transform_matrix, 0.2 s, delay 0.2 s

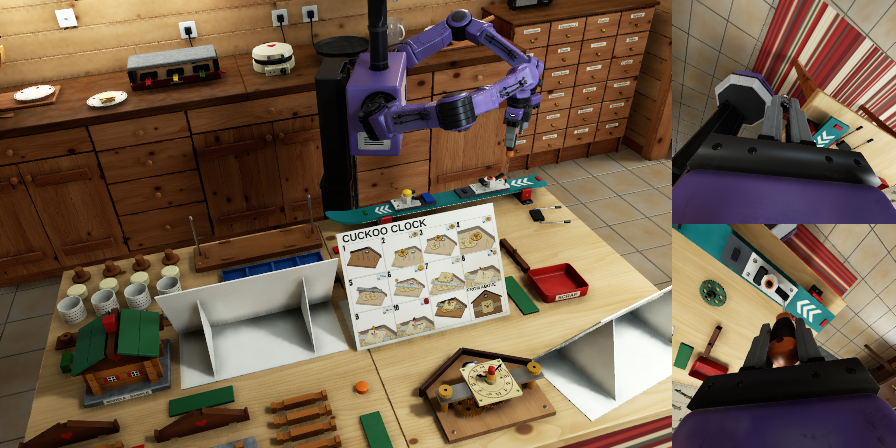R 470 -120 234, -4 2 -100, 33 95 1, 32. L 535 140 168, 0 0 -100, 70 -71 0, 12. Base. Camera 246 -1825 1078, -17 80 -57, 98 17 -6
right matrix: -0.945 0.325 -0.040 0.470 0.324 0.946 0.023 -0.120 0.045 0.009 -0.999 0.234; gripper: 0.032
left matrix: 0.711 0.703 0.001 0.535 0.703 -0.711 0.002 0.140 0.002 -0.001 -1.000 0.168; gripper: 0.012
base: 0.000 0.000 0.000

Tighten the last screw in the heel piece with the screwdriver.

right matrix: -0.796 0.605 -0.030 0.470 0.604 0.796 0.035 -0.121 0.045 0.010 -0.999 0.225; gripper: 0.000
left matrix: 0.711 0.703 0.001 0.535 0.703 -0.711 0.002 0.140 0.002 0.000 -1.000 0.168; gripper: 0.000
